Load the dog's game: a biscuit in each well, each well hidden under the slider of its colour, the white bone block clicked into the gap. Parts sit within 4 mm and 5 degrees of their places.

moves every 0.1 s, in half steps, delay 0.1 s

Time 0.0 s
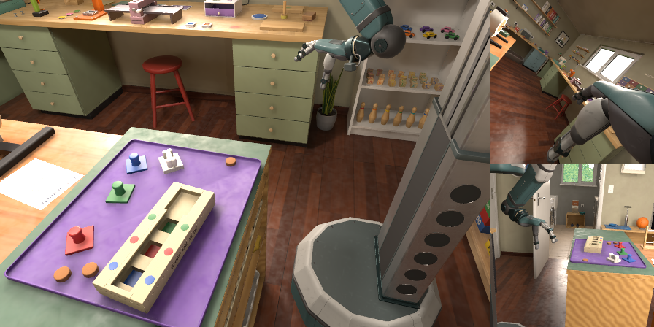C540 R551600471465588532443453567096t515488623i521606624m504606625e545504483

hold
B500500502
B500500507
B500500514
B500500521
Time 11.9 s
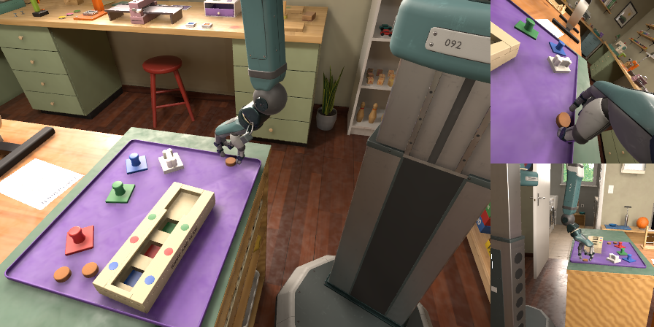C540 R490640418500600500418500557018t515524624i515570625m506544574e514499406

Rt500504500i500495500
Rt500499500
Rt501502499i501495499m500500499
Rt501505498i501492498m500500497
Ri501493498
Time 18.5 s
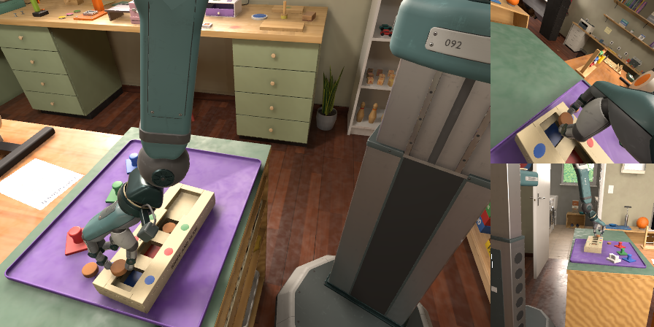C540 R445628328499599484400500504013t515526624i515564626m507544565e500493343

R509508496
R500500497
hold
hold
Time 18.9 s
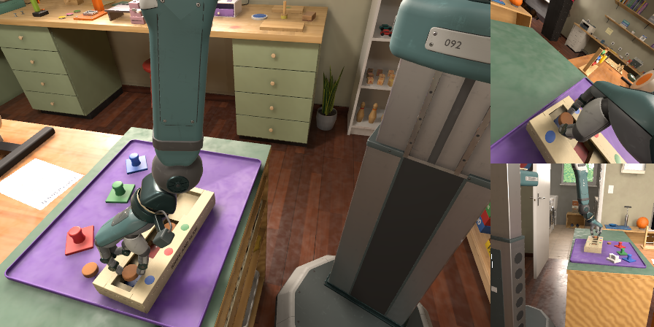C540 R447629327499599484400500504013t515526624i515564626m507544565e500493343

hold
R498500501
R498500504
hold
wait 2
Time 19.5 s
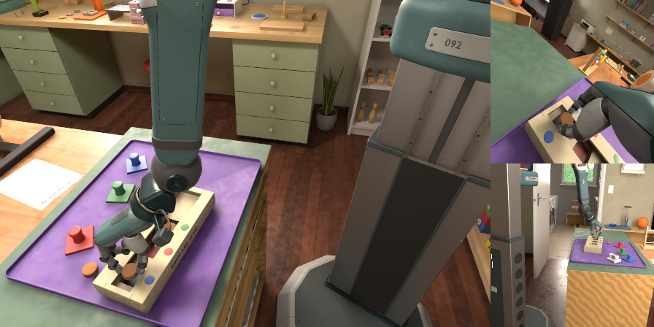C540 R447629328499599484400500504013t515526624i515564626m507544565e500493343

R500498500t500503499i500497499
R497494500t499500500i500499500
R487480503506494501500t500498500i500502500
R472466506513486500500t500496500i500504500
R440470513521478501500t500490500i500513500m500500502
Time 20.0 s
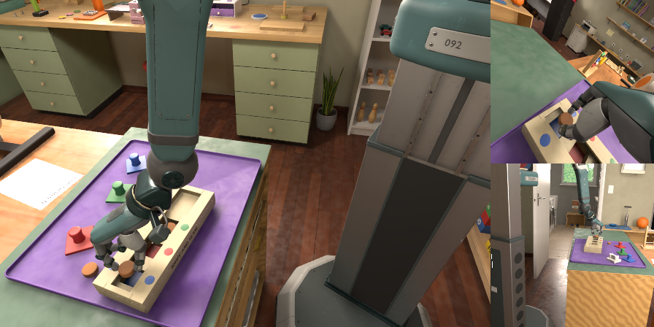C540 R444625329499599488400499499017t515523624i515567626m507544565e501490343

R412484520525472503500t500485500i500518500m500501504
R403514524527470502500t500489500i500514499m500499507
R411536523524472502500i500506499m499500506
R445550514517482502500t500499500m499499505
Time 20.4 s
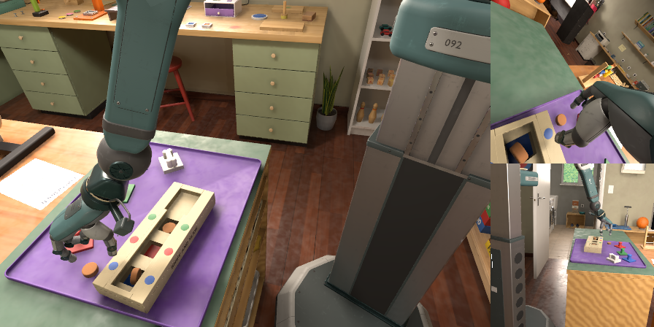C540 R425627334499600507402500478038t515510624i515583625m507544571e500500346

R479552506508490504500
R497536502
hold
R500500500500500500500
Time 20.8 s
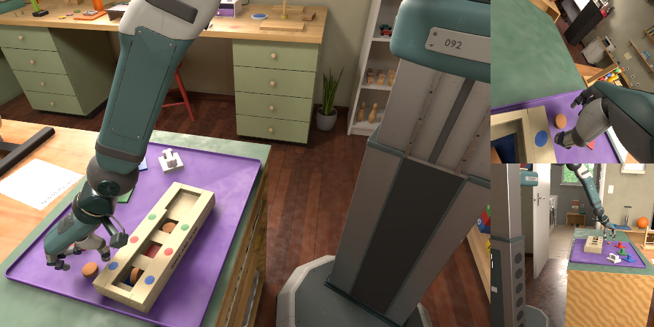C540 R422634334497599510403500474038t515510625i515583625m506543574e500509347

hold
hold
R500512500t500506500i500494500
R500522500t500512500i500488500
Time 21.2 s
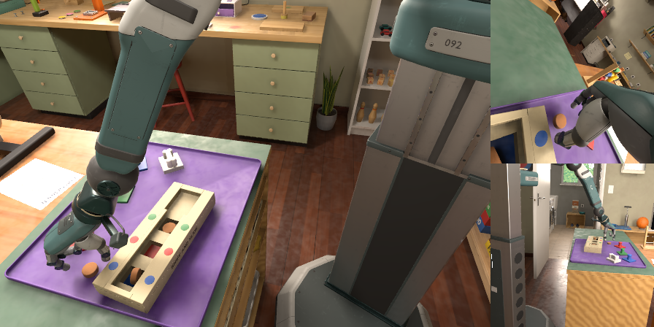C540 R422635334497599510403500474036t515511625i515582625m506543574e500510347

R500526500i500488500
R500524500t500510500i500488500
R500514500t500510500i500490500
R502506499t500509500i500495500
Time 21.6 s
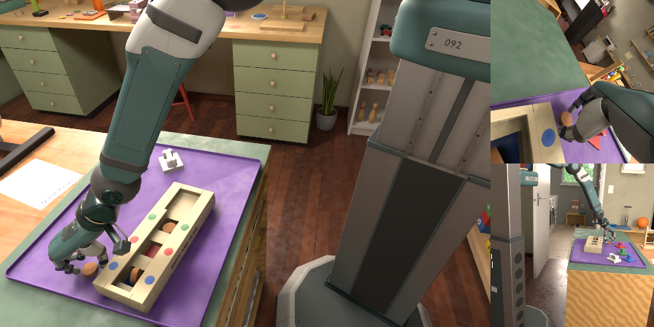C540 R423640335498599510403500474015t515525625i515567625m506543574e501515347

Rt500501500
R500500500t500502499i500495499
Rt501504498i501492498m500500497
Rt501505498
R500496500t501508498i501492498m500500497
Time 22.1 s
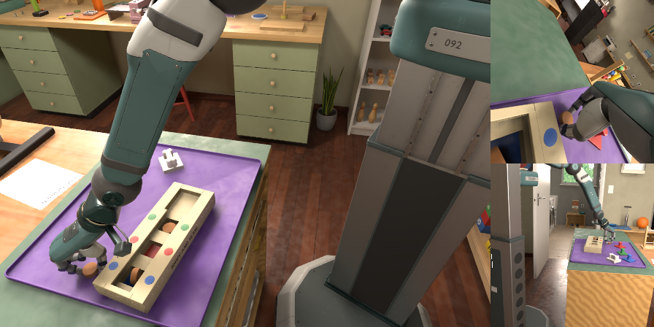C540 R423640334497599510403500474013t515526624i516565625m506543571e501515347

R500476500i501493499m500500497
R503454500m500500497
R521438504m500500497
R544436512
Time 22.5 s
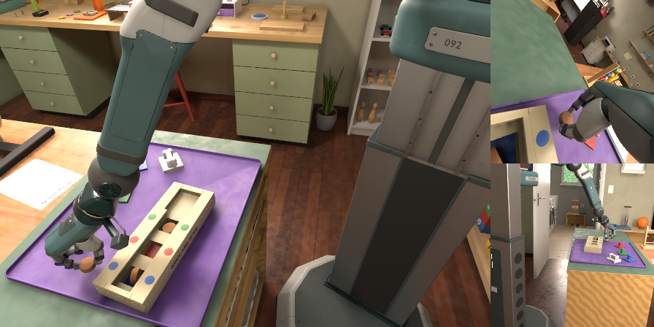C540 R425630335497599510403500474013t515526624i516565626m506543568e500505347

R573458520500502500500m500500497
R597484524
R603500527500502497500
R597504524500502497500m500501499
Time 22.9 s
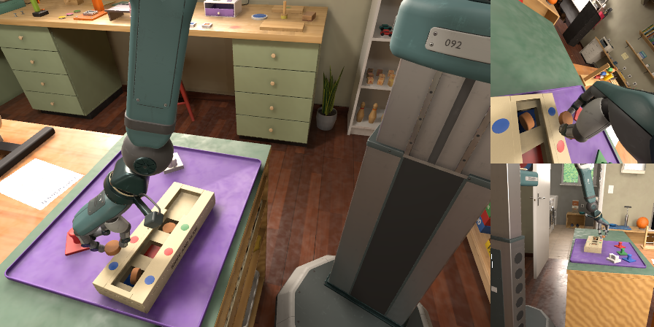C540 R442626339497599510403500475013t515526624i516565626m506543565e500490348

R573514520
R544522512500502500500
R519518505
R507506502
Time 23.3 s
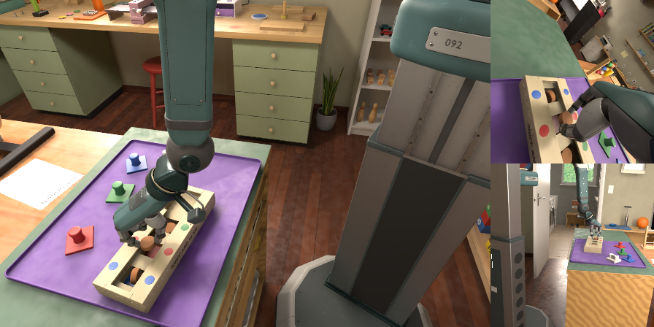C540 R453629342497599510403500476013t515526624i516565626m506544565e500490349

hold
hold
Rt500505499i500495498
R498498501t500502500i500498500
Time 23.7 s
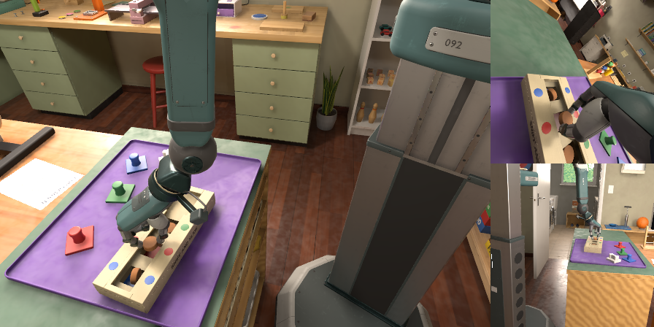C540 R453629342497599510403500476013t515526624i516565626m506544565e500490349

R494490515506494505500t500499500i500501500
R488482534514488509500t500497500i500503500
R476486564519488511500t500495500i500505500
R467492591521494511500t500486500i500516500m500499503
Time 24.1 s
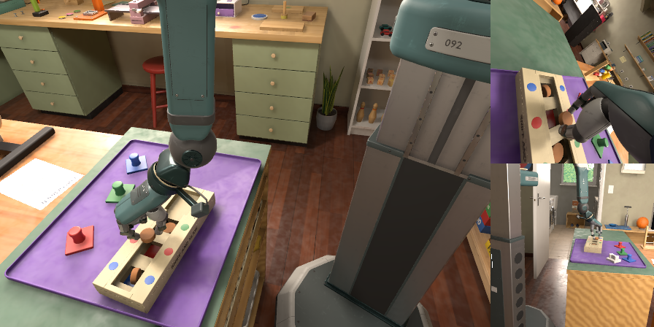C540 R450626349491598518405497470018t515523624i515568626m506544565e500489353

R459498607521498511500t500490500i500513500m500500506
R458500613520500510500m500499507
R458500613522500509500m500500506
R458500613522500509500
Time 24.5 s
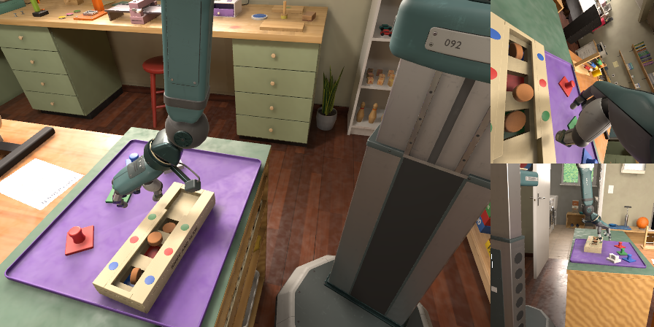C540 R441626373484593533405495468034t515513624i515581626m506543572e500492366

R459502614523500507500
R456502614523498507500m500500501
R458502613524498505500i500499500
R460502606524498505500
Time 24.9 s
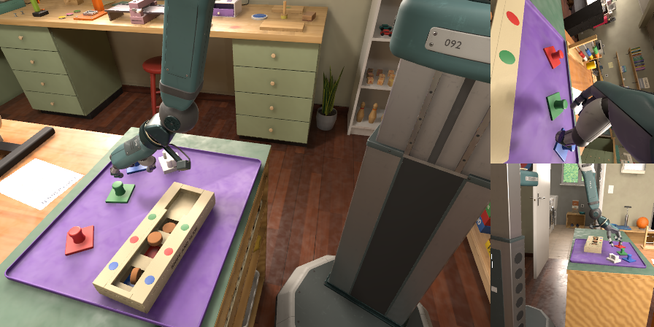C540 R431626397479586547406496466034t515513624i515581626m506543574e501499377

R465506595522496506500
R470512583521496504500
R479520561520494503500
R486524538517492502500
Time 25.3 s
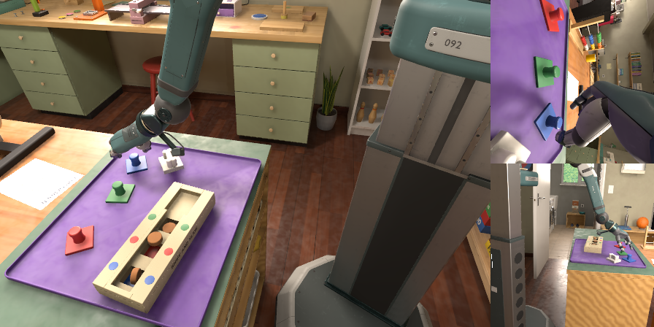C540 R425629415476577559407499463034t515513624i515581626m506543574e504509384

R495516516511494501500
hold
R500500500
hold
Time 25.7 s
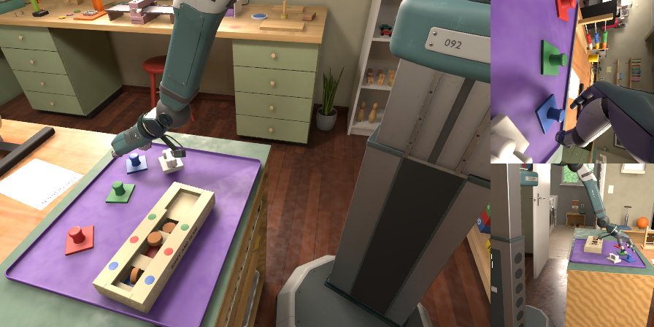C540 R424631417474574562408500461034t515513624i515581626m506543574e504512385

Rt500506500i500494499
R499510498t500512500i500488499
R500520500t500512500i500488500
R502526499t500510500i500489500
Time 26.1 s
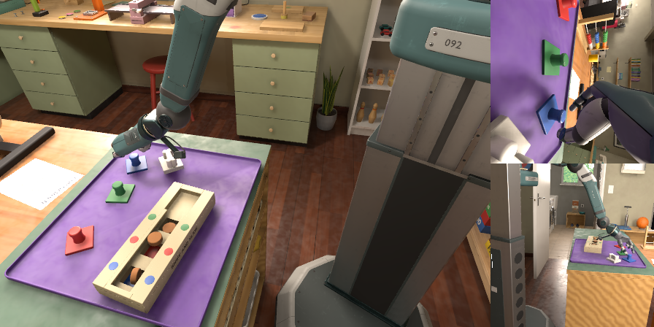C540 R424633417474574562408500461019t515522624i515571625m506543574e505515384

R502524499498502501500t500510500i500489500
R500516497t500509500i500495500
Rt500499500i500499500
Rt501502499i501496499m500500499
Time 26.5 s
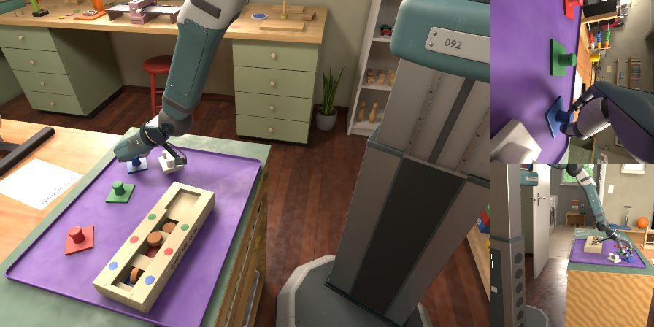C540 R424636417474574561408499461011t515528625i515564626m506543574e505518384

Rt501501499m500500497
Rt501505499i501494499
Ri500495499m500500497
R500500500499502498500m500500497
R500500503486510495500
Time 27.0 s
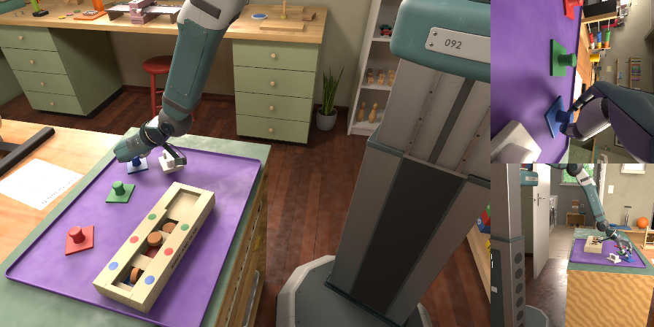C540 R424636417474575561408499462010t515528624i515563626m506544570e505518384

R498498504473520491500
R496496505464528490500
R494496505461532489500
R494496505463534491500
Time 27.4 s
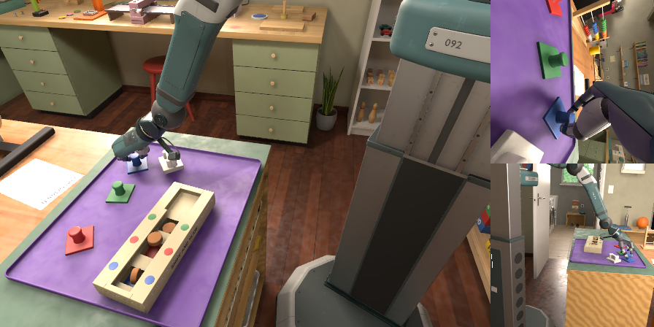C540 R424636417487587548403499476010t514528624i515563626m506544569e505516385

R496496505464536495500
R498496507466540498500
R498498507467540500500
R499498506467540503500
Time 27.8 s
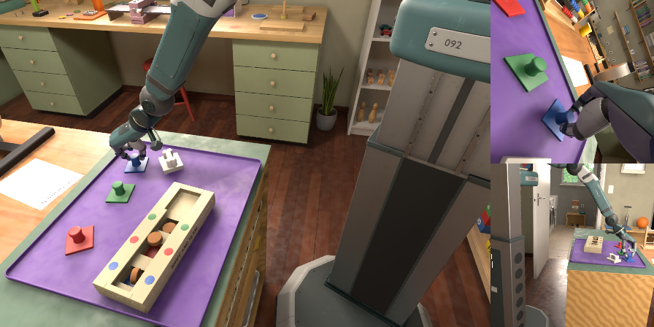C540 R423636417500597525400499504010t515528624i515563626m506544569e506517387

R499498506469542506500
R499498506470542508500
R502500506472542509500
R504500505471542512500
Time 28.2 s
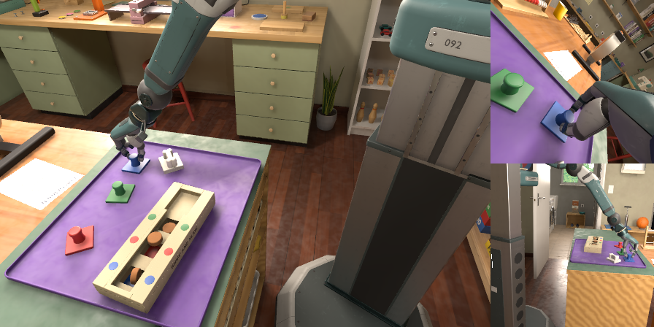C540 R423636417501600502406500534010t515528624i515563626m506544569e507518388

R504500505474542515500
R504500505473542518500
R504502505475540519500
R505502504477538520500
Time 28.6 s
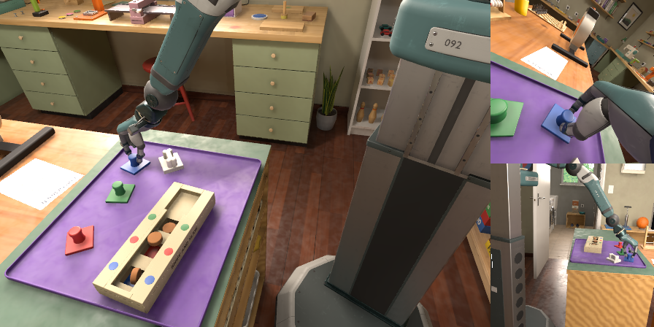C540 R424636418485597482423500564009t515528624i515562626m506544569e507517390

R505498504479532519500
R506478501489520511500
R505456496496504505500
R518438481503494500500
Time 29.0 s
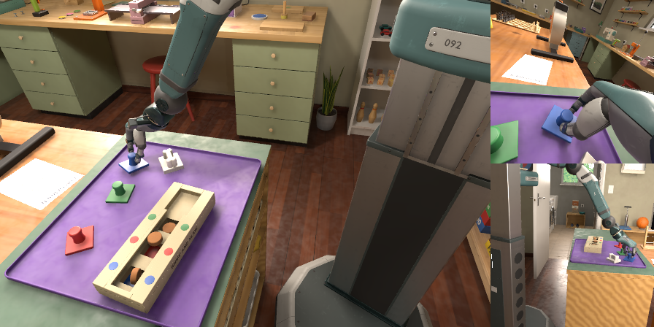C540 R424633418473593476434500575009t515529624i515562626m506544569e506511391

R534434462507490500500
R550446444507486500500
R562468430509484498500
R569486422507484500500
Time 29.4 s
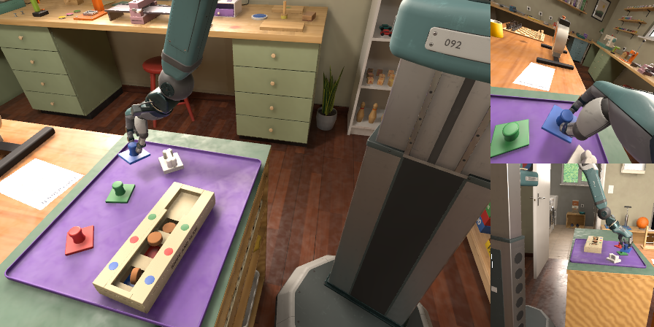C540 R432621409474594479429496570009t515529624i515562626m506544569e505493388

R569494419507482500500
R570498421507482500500
R569502419507482500500
R566502422507482500500
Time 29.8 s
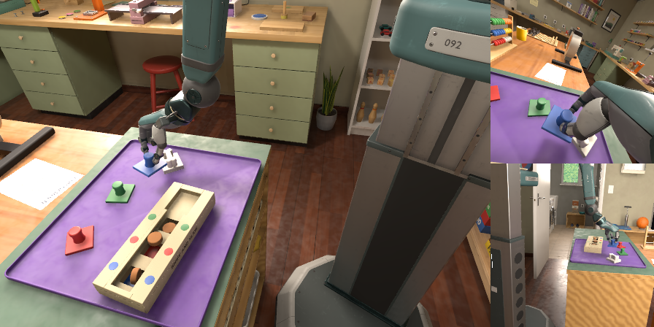C540 R447619394476595481420492560009t515529624i515562626m506544569e504486382

R566502424506482498500
R560504431507482500500
R551508438506484501500
R538514451506486501500
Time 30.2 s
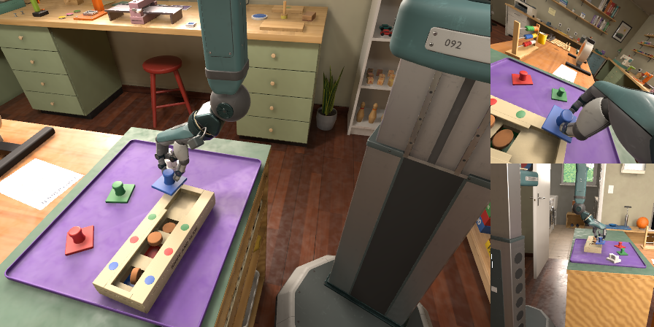C540 R462620378479596484413489547009t515529624i515562626m506544569e502486376

R527516467504488499500
R514512482503494500500
hold
hold
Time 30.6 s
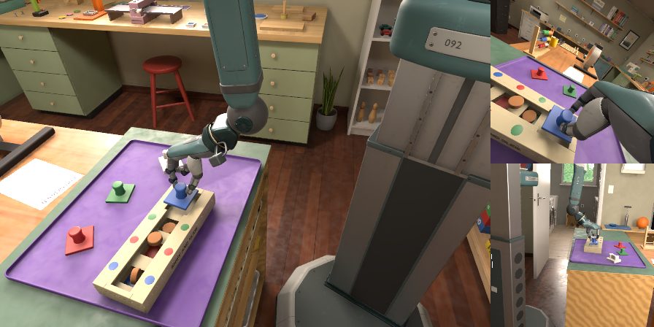C540 R466623373479597485410487542009t515529624i515562626m506544569e501488373

hold
hold
hold
R501506502498504504500
R502512503496506508500
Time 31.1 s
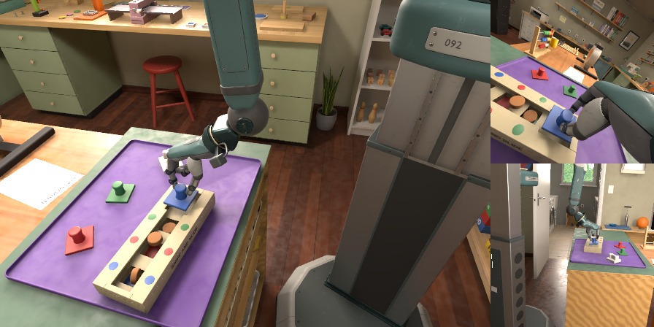C540 R466623373478596484411487543009t515529624i515562626m506544569e501489373

R502514503
R501512502
R503508500498502501500
R504504499
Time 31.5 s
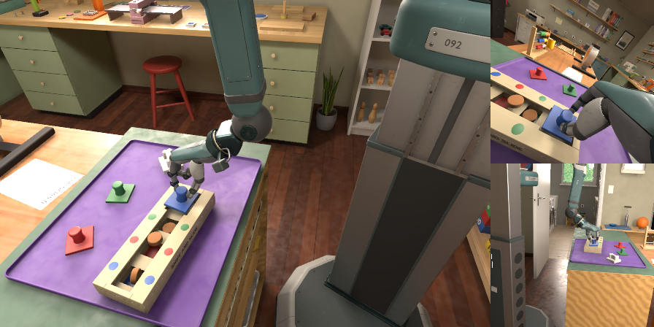C540 R466626374475595483412485545009t515529624i515562626m506544569e501493374

R504500499499500498500
R503500500501500494500
R498502501500500490500
R497504502497500487500
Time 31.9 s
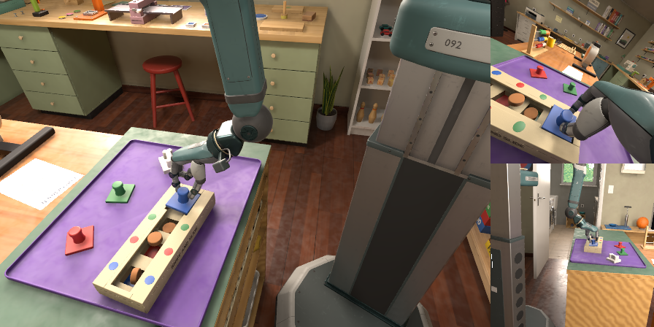C540 R467626374478596483412488546009t515529624i515562626m506544569e501492374

R494506502498500484500
R494508502499498486500
R494510499498498491500
R497510500
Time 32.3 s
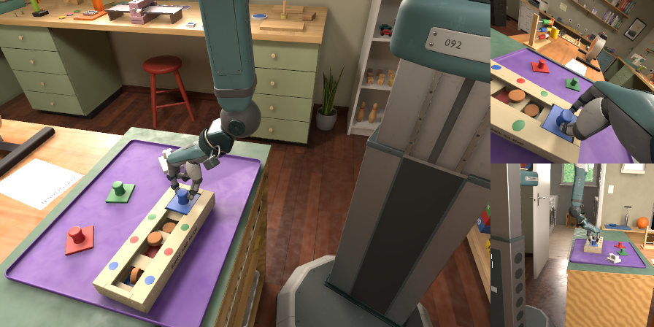C540 R466628374488597482411497545009t515529624i515562626m506544569e501490374

R500508500500500500500
R500502500
hold
hold
R494500482497500502500
